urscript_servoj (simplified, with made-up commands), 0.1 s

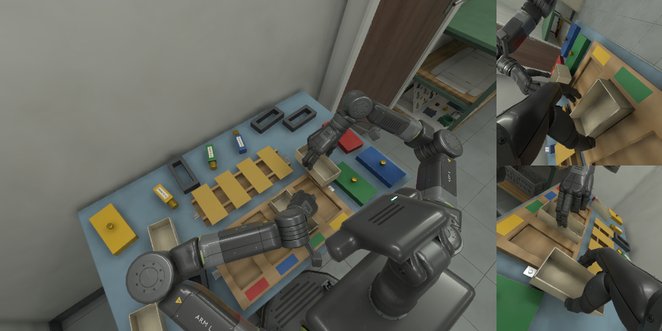R joints 95 66 -61 107 118 -84 -42, 454 -241 883, 0 0 -100, 7 100 0, 68, tips 16 6 124, 24 89 125, 6 90 126, -10 42 57, -22 42 52. L joints 114 24 -82 135 69 -66 20, 362 -54 870, 41 1 -91, 0 100 1, 81, tips 15 1 124, 24 -95 125, 6 -95 125, -10 -41 58, -22 -40 53. Torso joints 126. Base. Camera 206 227 1586, 45 -31 -84, -58 -81 -1
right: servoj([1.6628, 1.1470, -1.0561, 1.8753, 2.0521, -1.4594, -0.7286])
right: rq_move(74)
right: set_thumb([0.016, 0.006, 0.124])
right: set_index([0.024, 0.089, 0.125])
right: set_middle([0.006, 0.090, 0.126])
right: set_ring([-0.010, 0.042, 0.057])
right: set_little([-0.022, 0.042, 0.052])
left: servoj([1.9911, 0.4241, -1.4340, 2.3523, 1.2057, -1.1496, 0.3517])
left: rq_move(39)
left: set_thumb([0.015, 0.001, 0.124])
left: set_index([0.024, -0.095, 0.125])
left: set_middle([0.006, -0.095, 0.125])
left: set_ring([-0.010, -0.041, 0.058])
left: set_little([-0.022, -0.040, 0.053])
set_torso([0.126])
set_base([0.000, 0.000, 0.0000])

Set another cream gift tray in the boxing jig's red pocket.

right: servoj([1.6716, 1.1590, -1.0574, 2.0398, 2.0612, -1.4024, -0.6179])
right: rq_move(113)
right: set_thumb([0.016, 0.013, 0.124])
right: set_index([0.024, 0.085, 0.126])
right: set_middle([0.006, 0.085, 0.125])
right: set_ring([-0.011, 0.042, 0.057])
right: set_little([-0.021, 0.041, 0.053])
left: servoj([2.0341, 0.5155, -1.3574, 2.3152, 1.3969, -1.1388, 0.2131])
left: rq_move(37)
left: set_thumb([0.015, 0.002, 0.124])
left: set_index([0.024, -0.097, 0.125])
left: set_middle([0.006, -0.096, 0.125])
left: set_ring([-0.010, -0.041, 0.063])
left: set_little([-0.022, -0.040, 0.056])
set_base([0.000, 0.000, -0.0001])
